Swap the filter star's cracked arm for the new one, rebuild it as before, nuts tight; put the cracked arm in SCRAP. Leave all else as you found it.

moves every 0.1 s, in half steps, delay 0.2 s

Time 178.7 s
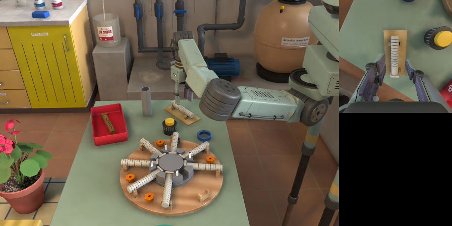C534 R511671531500600500421500439045e533619443

R499548502
R499546502
R500540500
R500526500
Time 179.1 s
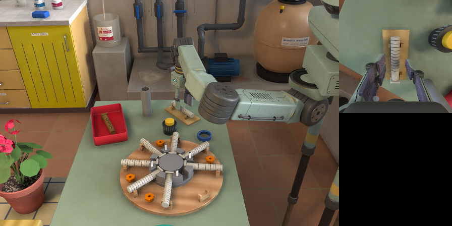C534 R511678531500600500421500439045e532622443

R500512500
hold
hold
R500498500500500500468
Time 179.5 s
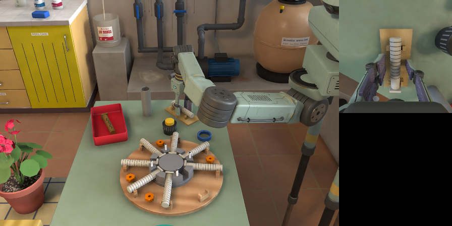C534 R511685531500600500421500439045e531625443

hold
R500500500
hold
hold
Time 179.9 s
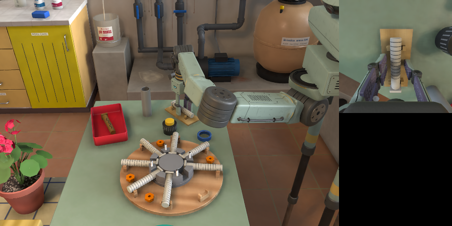C534 R511684531500600500421500439036e531625443

hold
hold
hold
R500500500500500500492
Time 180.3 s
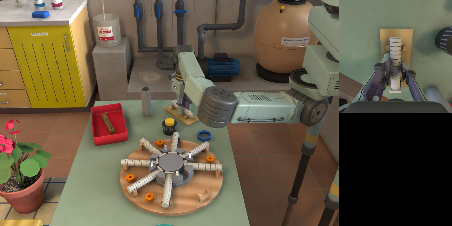C534 R511685531500600500421500439020e531625443

hold
hold
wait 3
R500482500
R500466500
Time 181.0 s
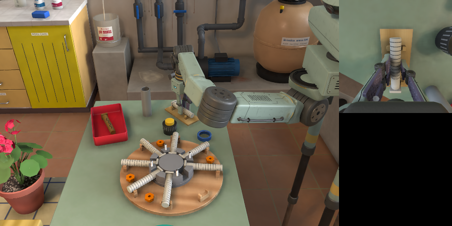C534 R511685531500600500421500439020e531625443

R500456500
R499456496
R500456477
R502460455
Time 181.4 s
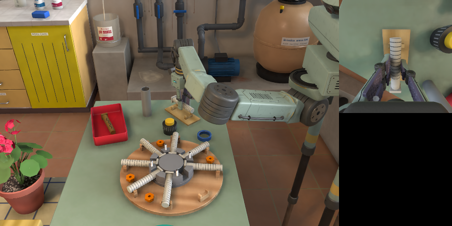C534 R511677531500600500421500439020e532622443

R502468424
R502478401
R503482391
R503484391
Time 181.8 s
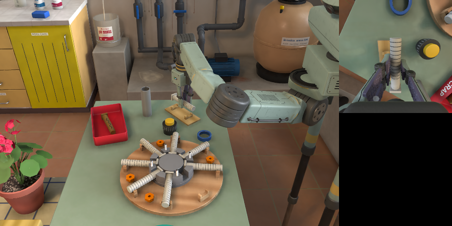C534 R512669519499600500421500439020e537619435

R503484391
R504484389
R502486388e566522433
R503490391e574504444
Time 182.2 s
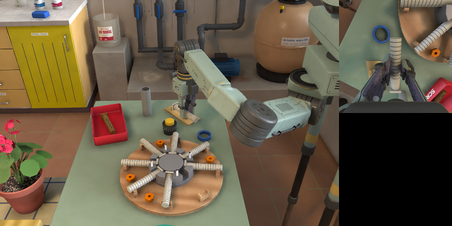C534 R512666495499600501421500439020e550621417

R502492388498498499500e585486449
R502492388e581494454
R503494391e579492464
R503496391e578486472
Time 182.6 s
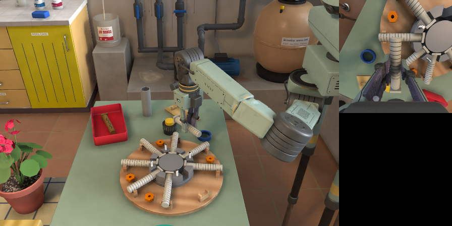C534 R513663470500600500421500438020e567622403

R503494391e569496475
R502494388
R501498390e558498485
R502502395e558484491
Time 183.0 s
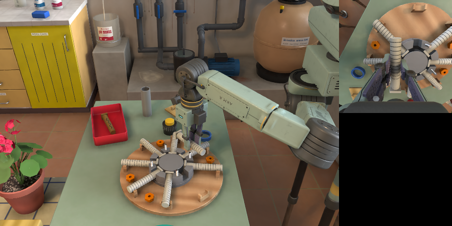C534 R514662446500600500421500438020e584621396

R502520418e544498491
R501540442e526520488
R499546473
R500538494
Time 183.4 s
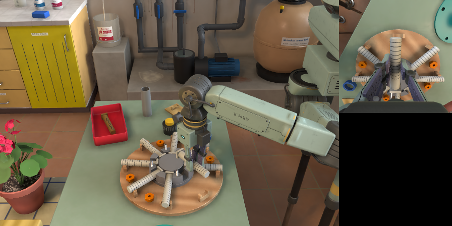C534 R514665426500600500421500438020e596621393

R502522501
R500508500
hold
hold
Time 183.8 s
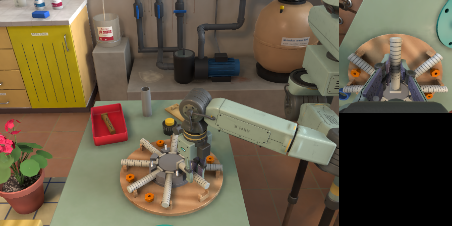C534 R514672424500600500421500438020e597625392

R499506502
R499512502
R499514502
R499512502
R500508500
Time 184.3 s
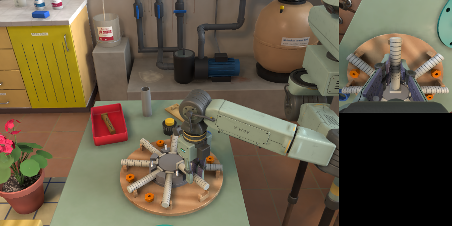C534 R514673424500600500421500438020e597626391

hold
hold
hold
R500512500
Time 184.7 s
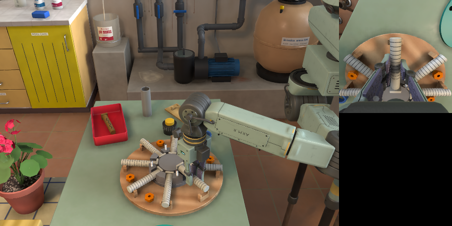C534 R514675424500600500421500438020e597627391

R500524500
R500528500
R502524501
R502514501
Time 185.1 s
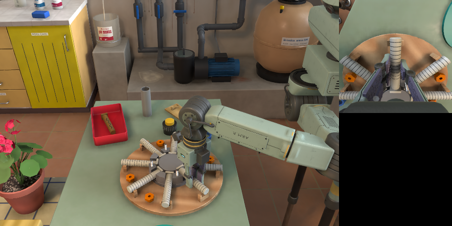C534 R514678424500600500421500438020e597628391

R500506500
hold
hold
R500500500
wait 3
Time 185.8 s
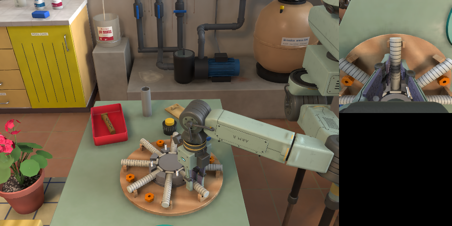C534 R514681424500600500421500438020e598630390

R500500500500500500516
hold
hold
hold
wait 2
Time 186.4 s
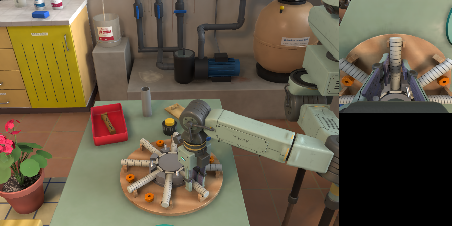C534 R514681424500600500421500438030e598630390

R500494500
R500476500
R498456499
R500442500
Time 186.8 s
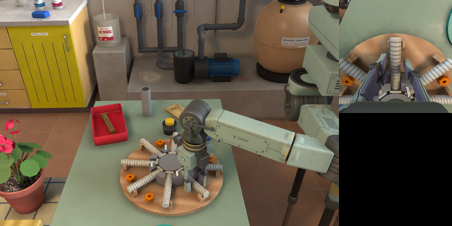C534 R514680424500600500421500438036e598629391

R497438495500496500531
R491442481500488500500
R482460462500474500500
R467490433501452498500
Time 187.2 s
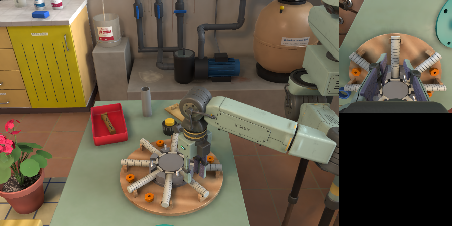C534 R514669424500600500422500437036e597624392

R457512409500436500500
R454522404500432500500
R454524404500430500500
R454526402498430501500
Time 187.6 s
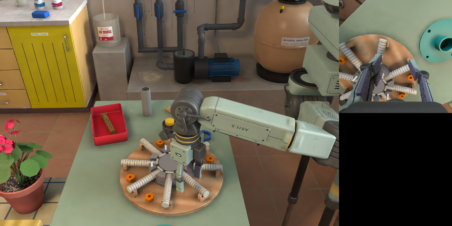C534 R507665410500600500446500416064e594621393

R456530405498432501500
R458534412498436501500
R463534423498444501500
R474528445498456501500
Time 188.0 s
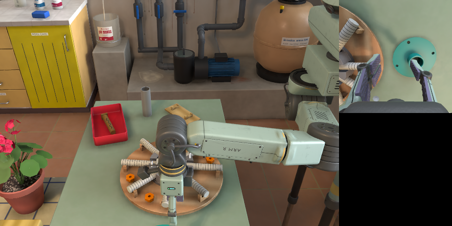C534 R497670389500600501496501400067e586623395

R484518467498472501500
R492510485
hold
R500502500498500499500
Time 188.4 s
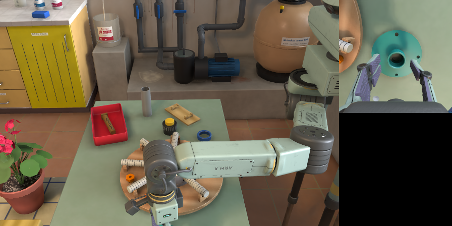C534 R492676377500600501529501404067e579626396

hold
R500506500500500500500
R500524500
R502538501
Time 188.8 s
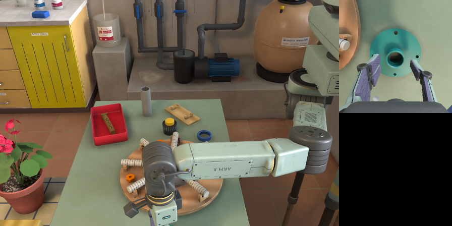C534 R491677376500600500530500404067e579626396

R500540500
R500532500
hold
R500504500
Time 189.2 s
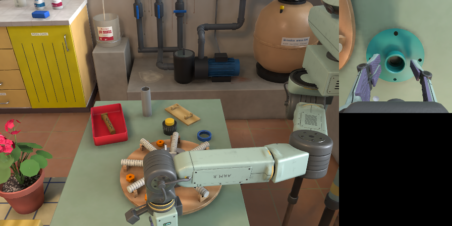C534 R491683376500600500530500404067e579629395

R499498502500500500473
R499500502
hold
hold
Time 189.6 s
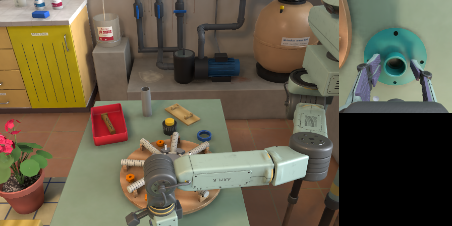C534 R491685376500600500530500404067e580630395

hold
hold
hold
hold
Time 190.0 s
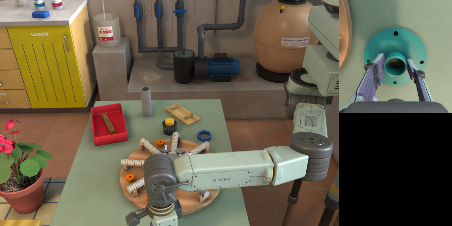C534 R491685376500600500530500404048e580630395

hold
hold
hold
hold
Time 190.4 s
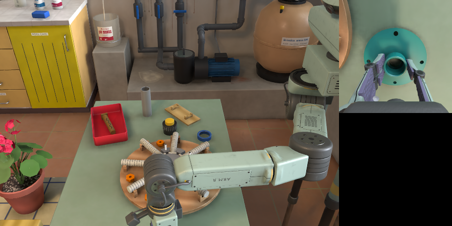C534 R491685376500600500530500404048e580630395

R500482500
R499460502
R500434515
R504422530
R505426555
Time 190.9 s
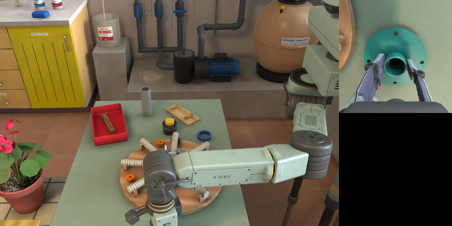C534 R491681377500600500529500404048e579628396

R507442579
R507458593
R509470596
R508478598
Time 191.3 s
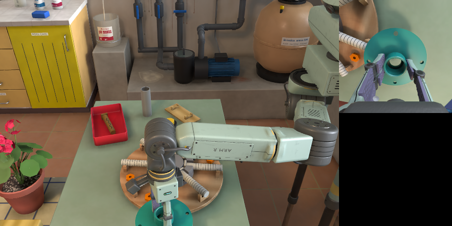C534 R492667388500600499529500404048e581620397

R510484600502502501500
R509488602
R509492602
R507492602
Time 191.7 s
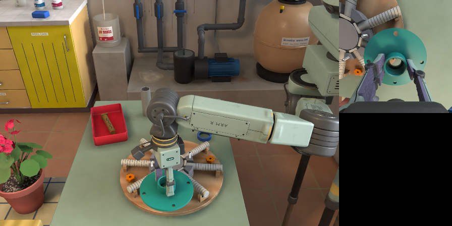C534 R494661410500600499529499404048e583615399

R507494602
R508500598e473508507
R508506583e466526501
R504516555e475524499
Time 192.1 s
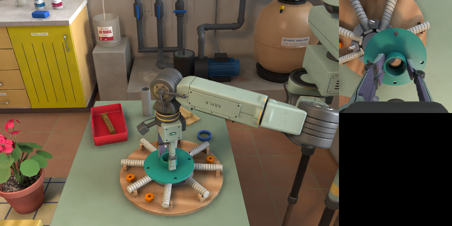C534 R496660432500600499529499404048e581611402

R501522525
R502516509
hold
hold
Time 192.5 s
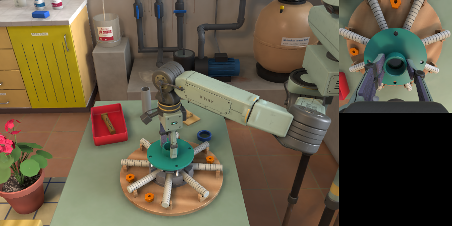C534 R497663445500600500529500404048e576615402

R501504498
R501510498
R500512500
R500510500
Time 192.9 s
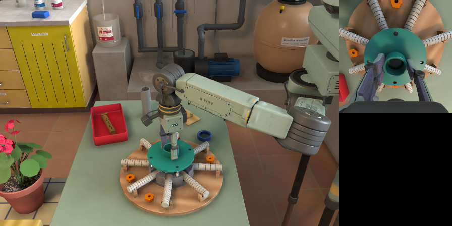C534 R498664445500600500529500404048e576615401

R500506500
hold
hold
R500510500
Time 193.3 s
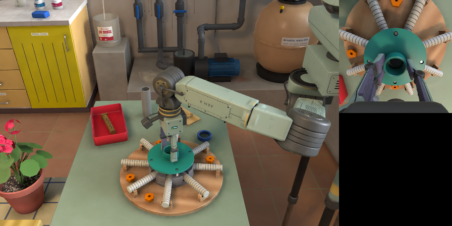C534 R498666445500600500529500404048e576616401

R500520500
R500522500
R500518500
R500510500
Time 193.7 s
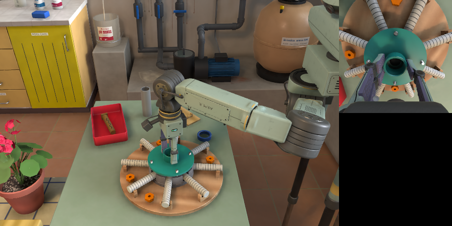C534 R498669445500600500529500404048e576617401

hold
hold
R500502500500500500513
hold
R500502500
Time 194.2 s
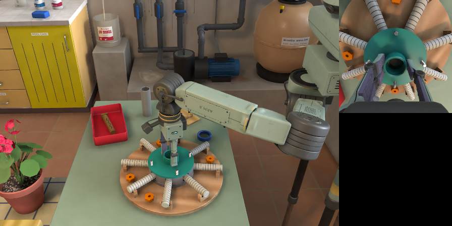C534 R498671445500600500529500404048e576618400

hold
hold
hold
R500488500
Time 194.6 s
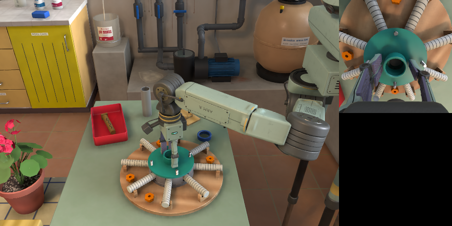C534 R498671445500600500529500404061e576619400

R500470500
R496456493500506500479
R487454478500514500500
R477466456500528500500
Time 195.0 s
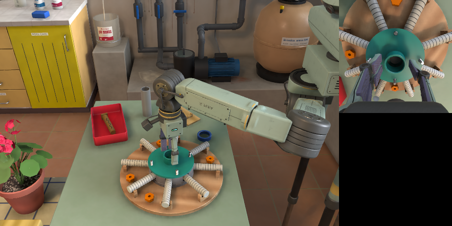C534 R497667445500600500528500404061e576617401

R464490436500544500500
R455508421500554500500
R453514416498558499500
R457520424498556499500
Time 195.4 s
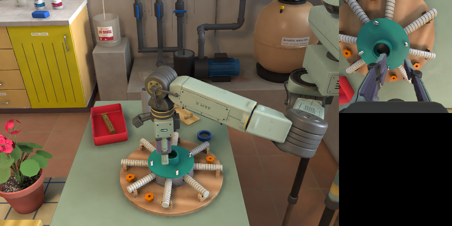C534 R491661434500600500502500400040e574617401

R461532431500554500500
R471538448499544502500
R484536469498532501500
R493526488498518501500
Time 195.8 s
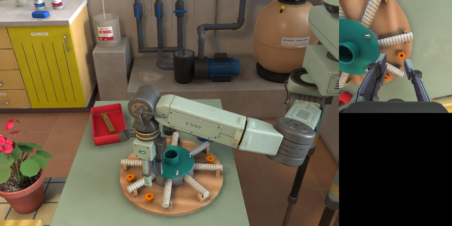C534 R482667417501600501462501407040e569624401

hold
hold
R500500500500500500500
hold
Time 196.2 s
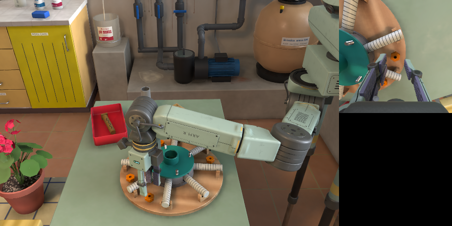C534 R481671415500600500452500412040e568627401

hold
R502514501
R501530502
R499540502
R500542500
R500536500
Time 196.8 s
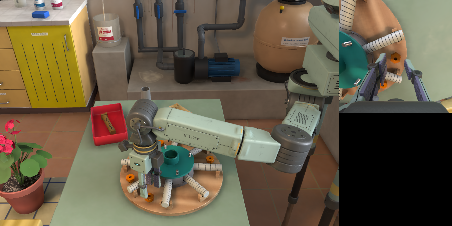C534 R481675415500600500452500413040e569629400

R500530500
R500516500
hold
hold
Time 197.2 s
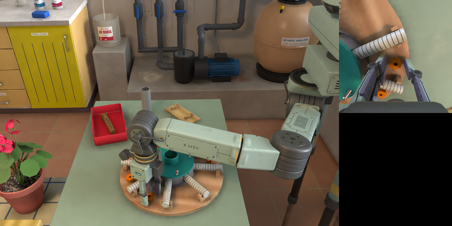C534 R481683415500600500452500413040e569633399

R500500500500500500483
hold
hold
hold
